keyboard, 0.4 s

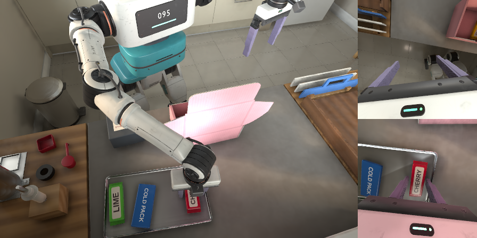R 54 697 182, 0 100 0, 99 0 11, 58. L 326 507 693, 0 100 0, -83 0 -55, 128. Base. Camera 1473, 2 83 56, 100 -2 0

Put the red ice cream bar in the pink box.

R> r1 x17
